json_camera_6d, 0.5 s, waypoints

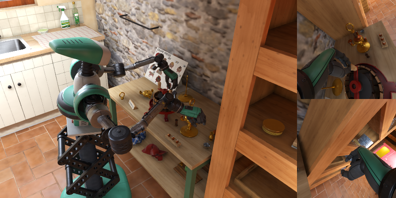R 265 130 1315, 41 81 42, 89 -25 -39, 18, tips 15 24 124, 15 70 126, 6 43 74, -10 40 66, -21 39 60. L 156 -80 1770, 0 83 55, -87 -27 42, 5, tips 15 -36 124, 24 -57 126, 6 -56 125, -10 -40 66, -21 -39 59. Base. Camera 1889, -1 -84 -55
{"right": {"position": [0.265, 0.130, 1.315], "rotation": [0.217, -0.529, 0.821, 0.886, -0.247, -0.393], "gripper": 0.018, "thumb": [0.015, 0.024, 0.124], "index": [0.015, 0.070, 0.126], "middle": [0.006, 0.043, 0.074], "ring": [-0.010, 0.040, 0.066], "little": [-0.021, 0.039, 0.060]}, "left": {"position": [0.156, -0.080, 1.770], "rotation": [-0.500, 0.480, -0.721, -0.866, -0.273, 0.418], "gripper": 0.005, "thumb": [0.015, -0.036, 0.124], "index": [0.024, -0.057, 0.126], "middle": [0.006, -0.056, 0.125], "ring": [-0.010, -0.040, 0.066], "little": [-0.021, -0.039, 0.059]}, "base": [0.000, 0.000, 0.000]}

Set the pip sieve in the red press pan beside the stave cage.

{"right": {"position": [0.265, 0.130, 1.316], "rotation": [0.214, -0.529, 0.821, 0.888, -0.246, -0.389], "gripper": 0.018, "thumb": [0.015, 0.024, 0.124], "index": [0.015, 0.069, 0.126], "middle": [0.006, 0.044, 0.073], "ring": [-0.010, 0.040, 0.066], "little": [-0.022, 0.039, 0.059]}, "left": {"position": [0.156, -0.065, 1.780], "rotation": [-0.501, 0.473, -0.725, -0.866, -0.266, 0.424], "gripper": 0.006, "thumb": [0.015, -0.036, 0.125], "index": [0.024, -0.057, 0.125], "middle": [0.007, -0.059, 0.127], "ring": [-0.010, -0.040, 0.065], "little": [-0.021, -0.039, 0.059]}, "base": [-0.001, 0.000, 0.000]}
